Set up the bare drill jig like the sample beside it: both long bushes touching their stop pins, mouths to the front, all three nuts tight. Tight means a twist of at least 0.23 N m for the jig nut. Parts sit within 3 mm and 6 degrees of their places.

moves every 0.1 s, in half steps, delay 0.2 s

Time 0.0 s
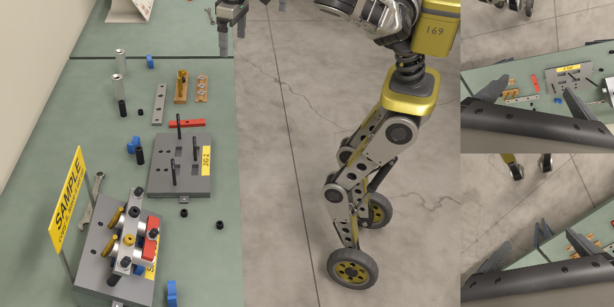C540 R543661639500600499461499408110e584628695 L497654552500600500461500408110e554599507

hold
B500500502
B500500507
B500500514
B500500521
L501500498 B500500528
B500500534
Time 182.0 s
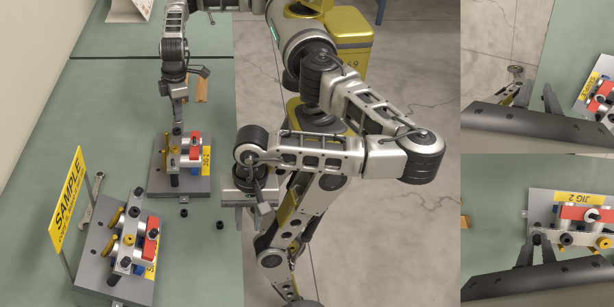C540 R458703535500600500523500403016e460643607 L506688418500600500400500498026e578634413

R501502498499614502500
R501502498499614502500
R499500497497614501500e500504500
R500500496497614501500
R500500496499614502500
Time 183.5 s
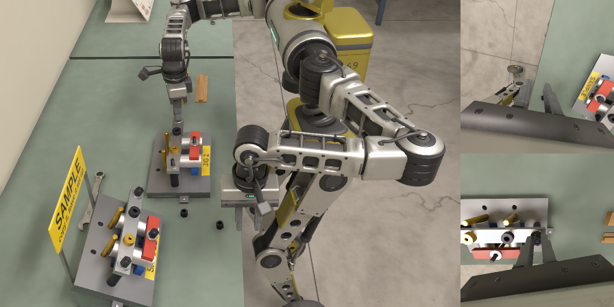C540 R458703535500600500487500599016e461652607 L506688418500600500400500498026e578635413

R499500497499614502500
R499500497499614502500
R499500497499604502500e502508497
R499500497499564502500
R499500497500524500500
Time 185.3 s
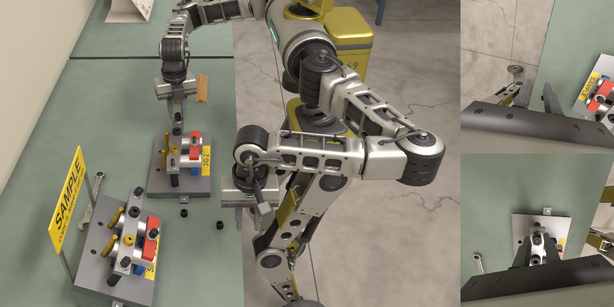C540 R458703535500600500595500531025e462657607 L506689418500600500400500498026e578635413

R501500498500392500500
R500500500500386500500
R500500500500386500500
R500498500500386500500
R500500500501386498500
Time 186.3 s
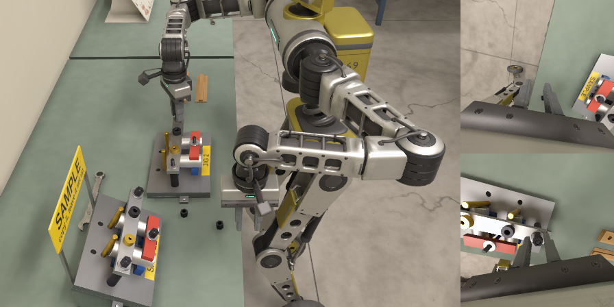C540 R458703535500600500443500582025e461650607 L506689418500600500400500498026e578635413

R500500500501386498500
R500500500501386498500
R500500500500386500500
R500500500500386500500
R500500500501386498500
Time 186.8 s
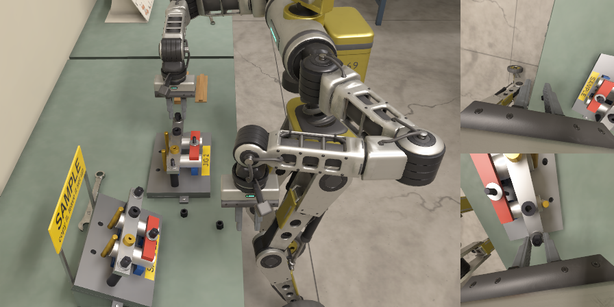C540 R458703535500600500401500488025e460647607 L506689418500600500400500498026e578635413

R500500500501386498500
R500500500500386500500
R500498500500386500500
R500500500501386498500
R500500500501386498500
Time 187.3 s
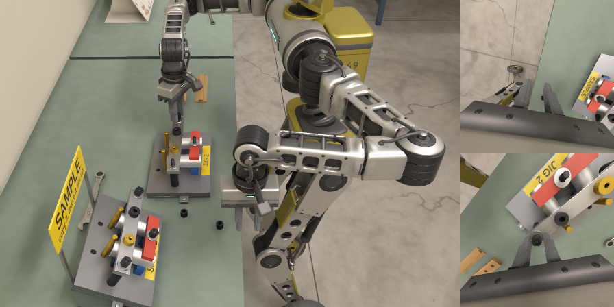C540 R458703535500600500465500406025e460645607 L506689418500600500400500498026e578635413

R500500500500386500500
R500500500500390500475
R500500500500426500500
R500500500500472500500
hold
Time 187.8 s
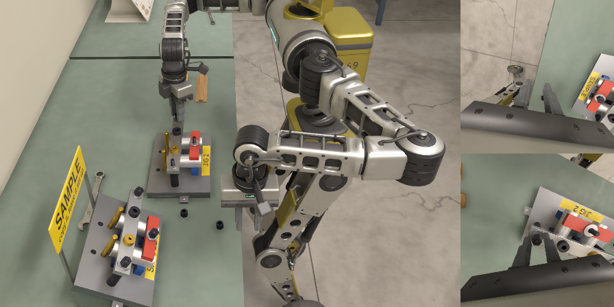C540 R458703535500600500566500425025e460643607 L506689418500600500400500498026e578635413

hold
hold
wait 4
R503500499500548500500
R503500499500596500500
R503500499500614500500e500502500
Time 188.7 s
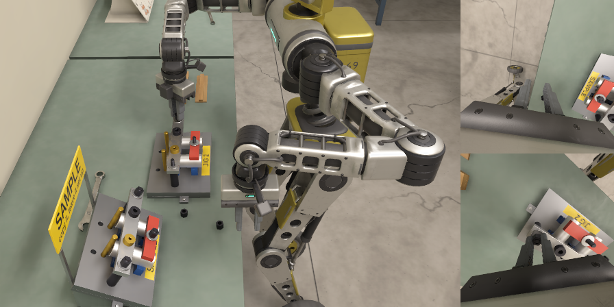C540 R457703535500600500572500430016e460643607 L506689418500600500400500498026e578635413

R503500499500616500500
R503500499500614500500
R503500499499614502500
R504500498499616502500
R504500498497616501500
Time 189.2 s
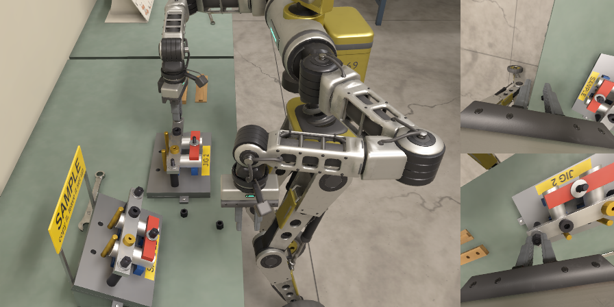C540 R457703535500600500473500404016e460644607 L506689418500600500400500498026e578635413

R502500497497616501500
R502500497497616501500
R502500497497616501500
R502500497499616502500
R502500497499614502500e500506496
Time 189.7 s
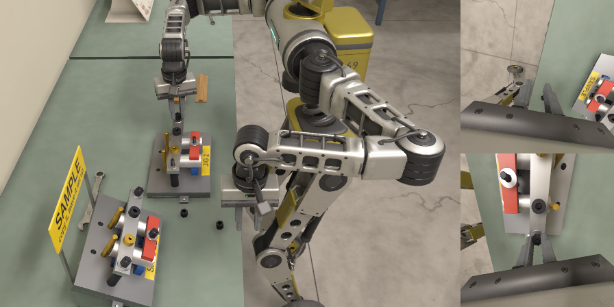C540 R458703536500600500402500481016e460647607 L506688418500600500400500498026e578635413

R500500496499614502500
R500500496499616502500
R500500496499616502500
R499500497498616503500
R499500497498616503500
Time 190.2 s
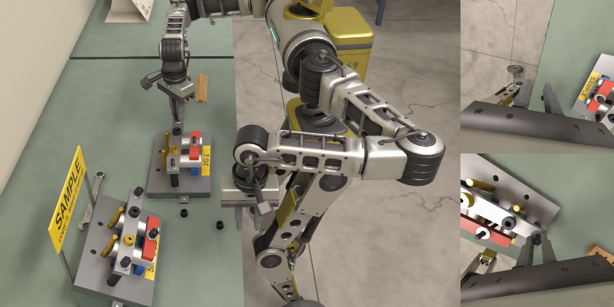C540 R458703536501600501438500579016e461650607 L506688418500600500400500498026e578635413

R499500497499616502500
R499500497499614502500
R499500497499614502500
R499500497499614502500e502510497
R501500498499616502500
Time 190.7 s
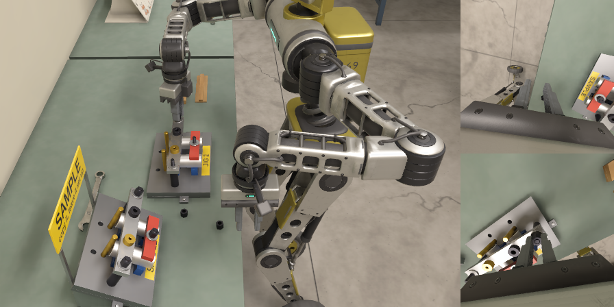C540 R458703535500600500542500591016e461654607 L506688418500600500400500498026e578635413

R500500500499608502500
R500500500500566500500
R500500500500522500500
hold
hold
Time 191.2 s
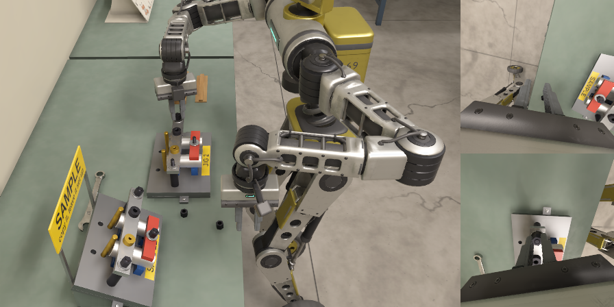C540 R458703535500600500596500529016e462658606 L506689418500600500400500498026e578635413

R500500500500500500515
R500500500500500500509
hold
hold
R500500500500474500500
R500500500500428500500
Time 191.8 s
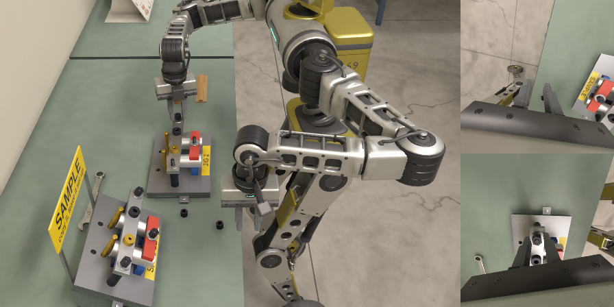C540 R458703535500600500596500528025e462658607 L506689418500600500400500498026e578635413

R500500500500396500500
R500500500500388500500
R500500500500386500500
R500500500501386498500
R500500500501386498500
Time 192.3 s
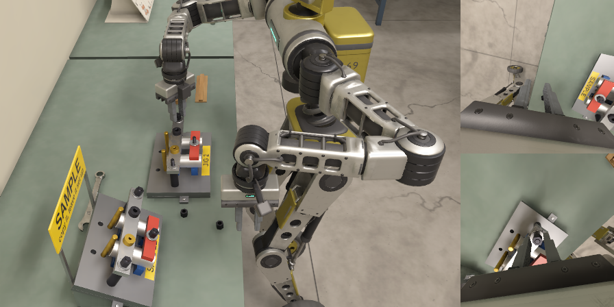C540 R458703535500600500556500583025e462655607 L506689418500600500400500498026e578635413

R500500500500386500500
R500500500500386500500
R500500500500386500500
R500500500500386500500
R500500500500386500500
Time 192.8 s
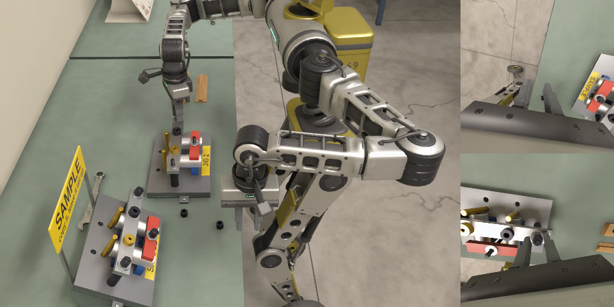C540 R458704535500600500452500588025e461651607 L506689418500600500400500498026e578635413

R500500500501386498500
R500500500501386498500
R500500500500386500500
R500498500500388500500
R500498500501388498500
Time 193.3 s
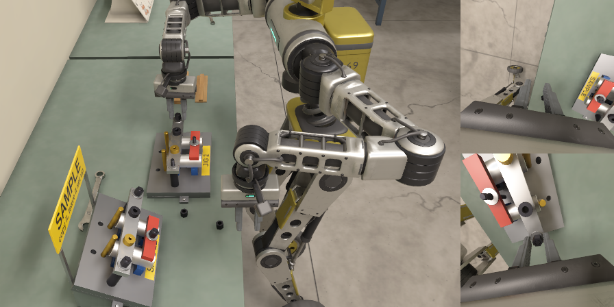C540 R458704535500600500400500498025e460648607 L506689418500600500400500498026e578635413

R500500500501386498500
R500502500500386500500
R500500500500386500500
R500500500500386500500
R500500500501386498500
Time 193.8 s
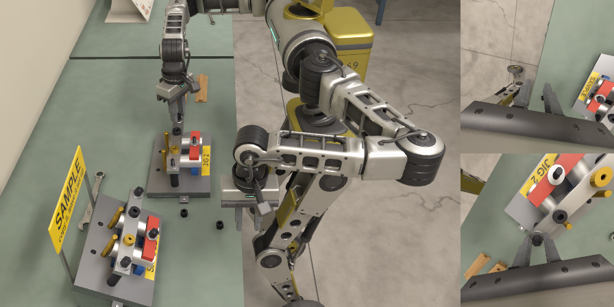C540 R458704535500600500455500411025e460645607 L506689418500600500400500498026e578635413

R500500500501386498500
R500500500500386500500
R500500500500412500475
R500500500500460500500
R500500500500490500500
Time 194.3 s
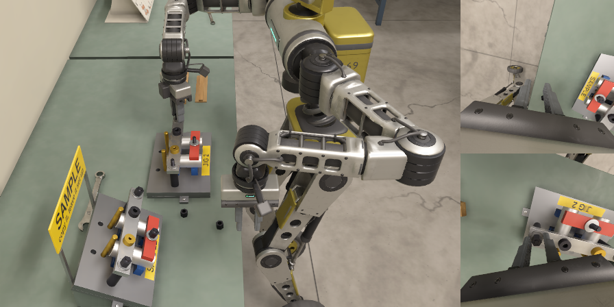C540 R458704535500600500559500419025e460643607 L506689418500600500400500498026e578635413

hold
hold
hold
R501500498500550500500e499498497
R501500498500598500500
R501500498500612500500
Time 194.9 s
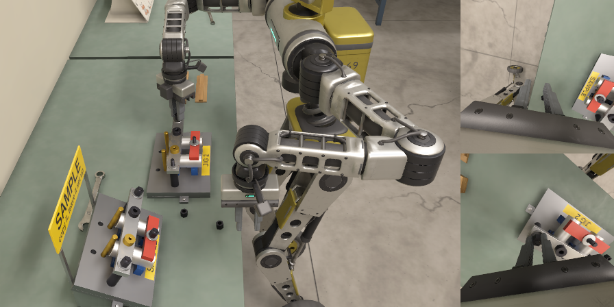C540 R458703535500600500573500431016e460643607 L506689418500600500400500498026e578635413

R501500498500614500500
R501500498499614502500
R501500498499614502500
R501500498500614500500
R501500498499614502500
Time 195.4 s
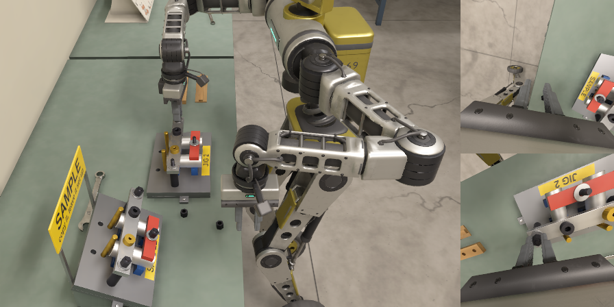C540 R458704535500600500479500402016e460645607 L506689418500600500400500498026e578635413

R501500498499614502500
R501500498499612502500e501504503
R501500498499612502500
R501500498499614502500
R501500498499614502500
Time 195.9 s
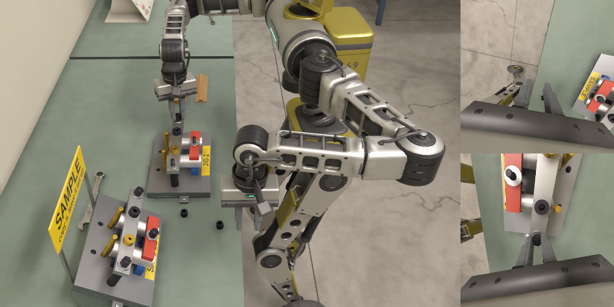C540 R458704535500600501404500473016e460647607 L506689418500600500400500498026e578635413

R501500498499614502500
R501500498499614502500
R501500498499614502500
R501500498499614502500
R501500498499614502500
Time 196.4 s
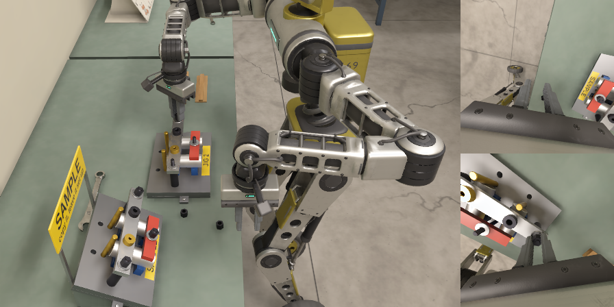C540 R458704535500600500432500573016e461650607 L506689418500600500400500498026e578635413

R501500498499614502500
R501500498499614502500
R501500498499614502500e502510497
R501500498499614502500
R501500498499614502500
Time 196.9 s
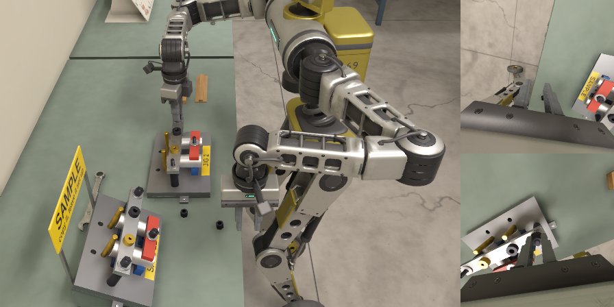C540 R458704535500600500534500594016e461654607 L506689418500600500400500498026e578635413

R501500498499606502500
R501500498500564500500
R501500498500522500500
hold
hold
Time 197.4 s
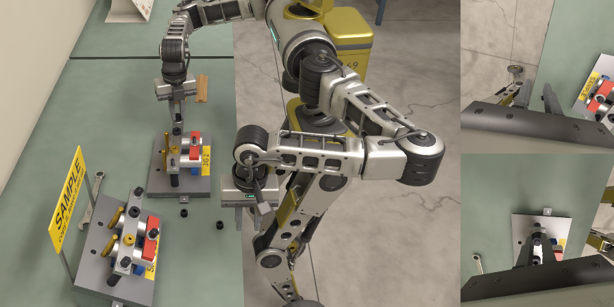C540 R458704535500600500596500529016e462658607 L506688418500600500400500498026e578635413

R501500498500498500515
R501500498500498500509
R500500500500490500500
R500500500500452500500
R500500500500410500500
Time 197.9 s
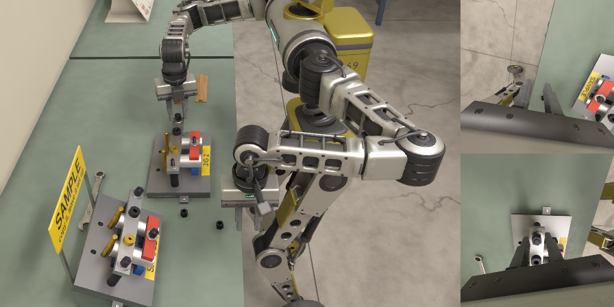C540 R458704535500600500596500528031e462658606 L506689418500600500400500498026e578635413

R500500500500390500500
R499500502500386500500
R499500502500386500500
R500500500500386500500
R500500500501386498500
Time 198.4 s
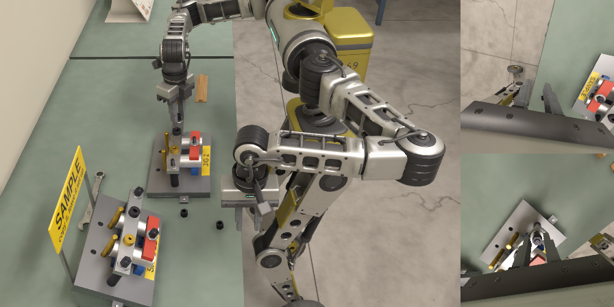C540 R458704535500600500547500588025e462655607 L506689418500600500400500498026e578635413

R500500500501386498500
R500500500500386500500
R500498500500386500500
R500500500500386500500
R500500500500386500500
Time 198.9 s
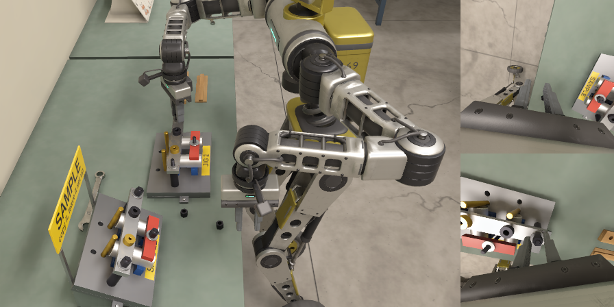C540 R458704535500600500443500582025e461651607 L506689418500600500400500498026e578635413

R500500500501388498500
R500500500501388498500
R500500500500386500500
R500500500500386500500
R500500500501386498500
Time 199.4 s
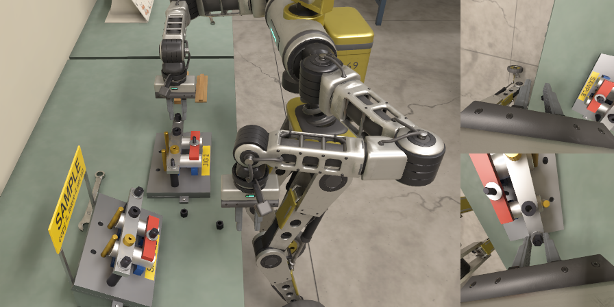C540 R458704535500600500401500488025e460648607 L506689418500600500400500498026e578635413

R500500500501386498500
R500500500500386500500
R500500500500386500500
R500500500500386500500
R500500500501386498500
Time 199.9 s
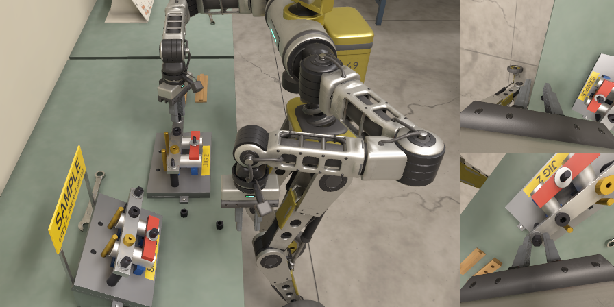C540 R458704535500600500465500406025e460645607 L506689418500600500400500498026e578635413

R500500500501386498500
R500500500500394500475e498482499
R500500500500436500500
R501498498500478500500
hold
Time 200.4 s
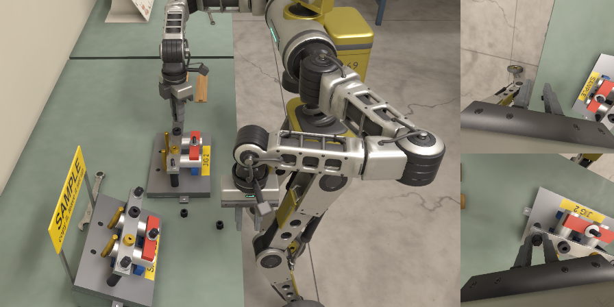C540 R458704535500600500565500424016e459642607 L506689418500600500400500498026e578635413

hold
hold
R501498498500548500500
R501500498500598500500
R501500498499614502500
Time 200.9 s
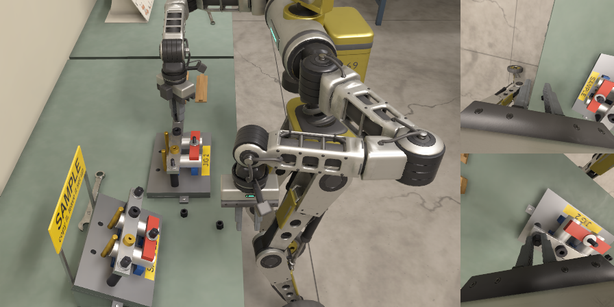C540 R458704535500600500569500427016e459642607 L506689418500600500400500498026e578635413

R501500498499614502500
R501500498499614502500
R501500498500614500500
R501500498500614500500
R501500498499614502500
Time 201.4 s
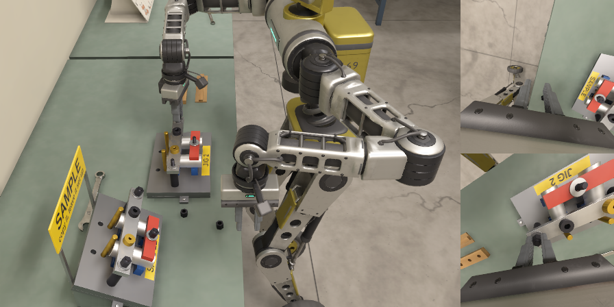C540 R458704535500600500469500405016e460644607 L506689418500600500400500498026e578635413

R501500498499614502500
R501500498499616502500
R501500498499616502500
R501500498499614502500
R501500498499614502500
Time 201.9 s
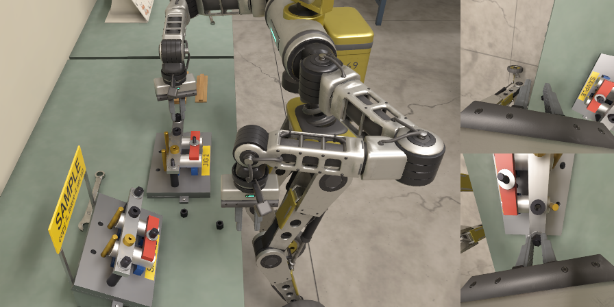C540 R458704535501600500401501484016e460647607 L506689418500600500400500498026e578635413

R501500498499614502500
R501500498499614502500
R501500498499614502500
R501500498499614502500
R501498498501614503500e501506498
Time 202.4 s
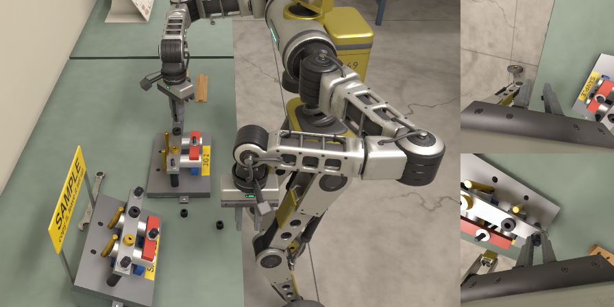C540 R458704535501600500440500580016e461651607 L506689418500600500400500498026e578635413

R501498498501614503500
R501498498499616502500
R501498498499616502500
R501498498499614502500
R502498497499614502500
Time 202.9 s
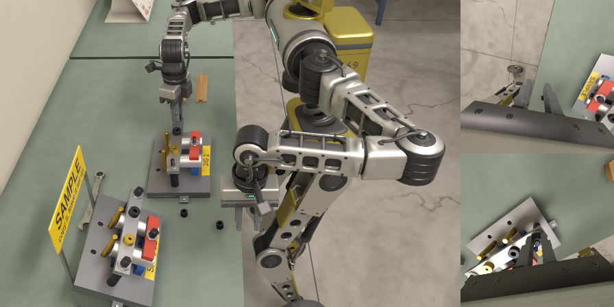C540 R458704535500600500543500590016e461654607 L506689418500600500400500498026e578635413

R502498497500606500500
R502498497500566500500
hold
hold
hold
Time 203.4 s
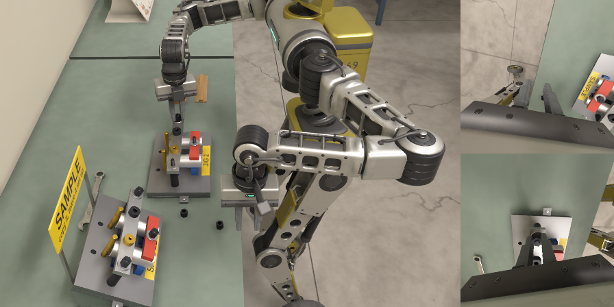C540 R458704536500600500596500528016e462658607 L506688418500600500400500498026e578635413

R500500500500500500500
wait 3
R501500498500500500515
R501500498500500500509
hold
R499500502
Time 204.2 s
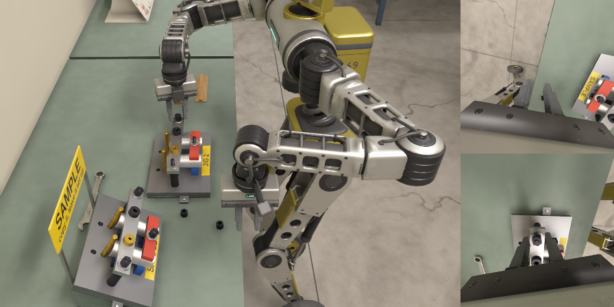C540 R458704535500600500596500528031e462658607 L506689418500600500400500498026e578635413

R499500502500480500500
R500500500500436500500
R501498498500402500500
R501498498500388500500
R500500500500386500500
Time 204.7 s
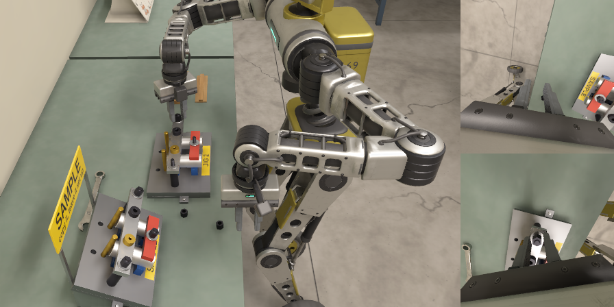C540 R458704535500600500582500557025e462657607 L506689418500600500400500498026e578635413

R500500500501386498500
R500500500501386498500
R500500500500386500500
R500500500500386500500
R500500500500386500500
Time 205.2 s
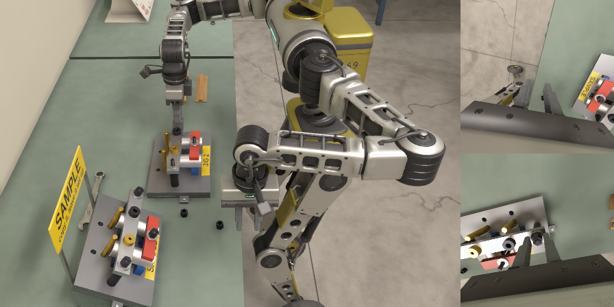C540 R458704535500600500487500599025e461653607 L506689418500600500400500498026e578635413

R500500500500388500500
R500500500501386498500
R500500500501386498500
R500500500500386500500
R500500500500386500500
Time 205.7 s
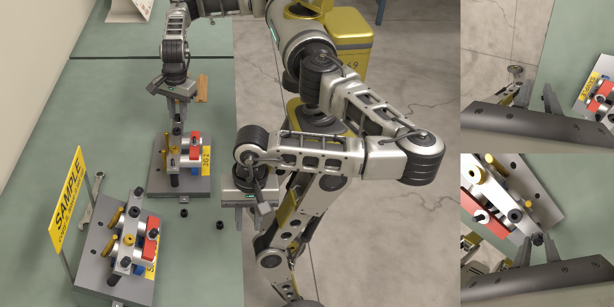C540 R458704535500600500406500535025e460649607 L506689418500600500400500498026e578635413

R500500500500386500500
R500500500501386498500
R500500500501388498500
R500500500500388500500
R500500500500386500500
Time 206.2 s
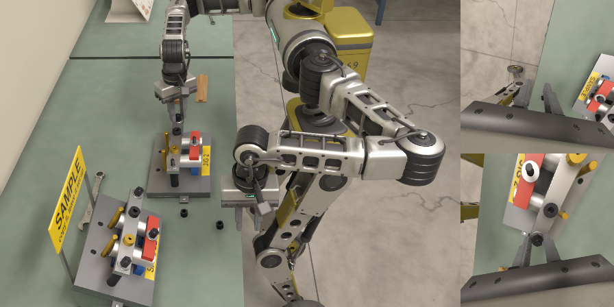C540 R458704535500600500426500433025e460647607 L506689418500600500400500498026e578635413

R500500500501386498500
R500500500501386498500
R500500500500386500500
R500498500500386500500
R500498500500404500475
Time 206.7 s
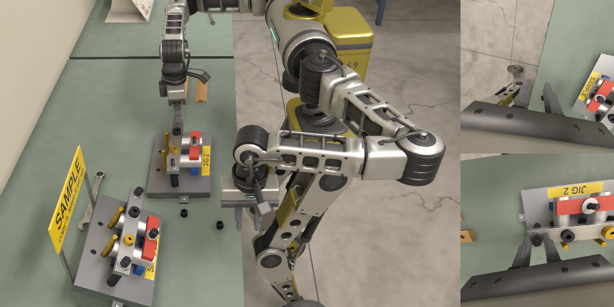C540 R458704535500600500525500403025e460644607 L506689418500600500400500498026e578635413

R500500500500448500500
hold
hold
hold
hold
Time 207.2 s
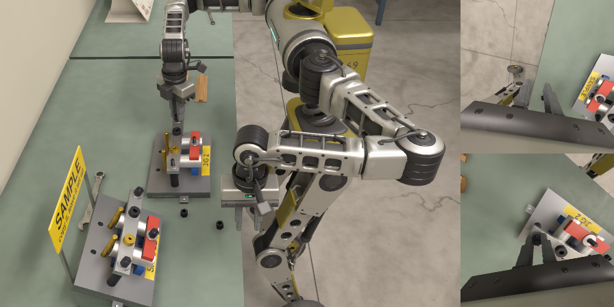C540 R458704535500600500573500431016e460643607 L506689418500600500400500498026e578635413

R501502498500548500500
R501502498500596500500
R501502498500614500500e499500497
R501502498500616500500
R501502498500614500500
R501502498500614500500
